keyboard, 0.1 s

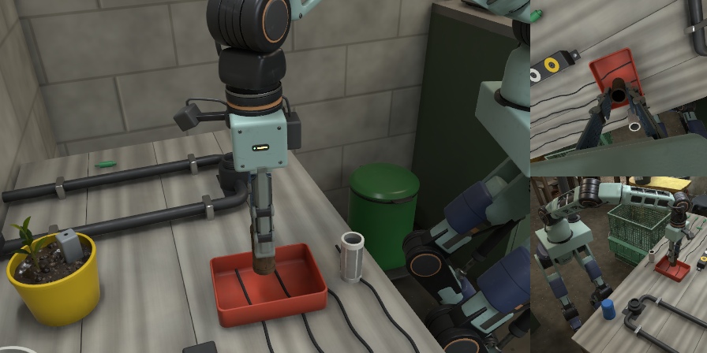R -21 390 511, 0 100 0, -12 0 99, 29. Base. Camera 497, -2 51 86, 100 5 0

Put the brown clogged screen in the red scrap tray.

> f10 x29
